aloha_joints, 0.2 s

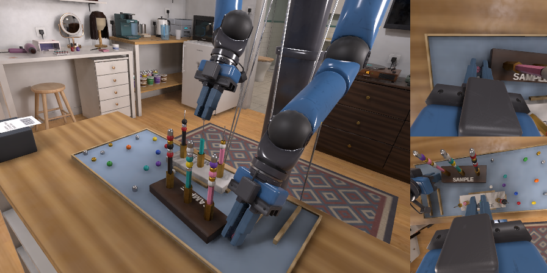R joints -39 -3 110 -17 -82 34, 453 2 184, 50 3 -86, 7 -100 0, 11. L joints 1 7 70 7 -48 -15, 579 199 28, 49 -9 -87, -19 -98 0, 14. Torso joints 801. Base. Camera 892 354 404, -71 -55 -45, -64 77 7
[0.009, 0.129, 1.218, 0.129, -0.831, -0.261, 0.15, -0.689, -0.057, 1.926, -0.304, -1.428, 0.596, 0.12, 0.801, 0.000, 0.000, 0.000]

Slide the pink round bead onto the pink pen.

[0.009, 0.128, 1.218, 0.129, -0.831, -0.261, 0.12, -0.689, -0.060, 1.908, -0.305, -1.408, 0.602, 0.10, 0.801, 0.000, 0.000, 0.000]
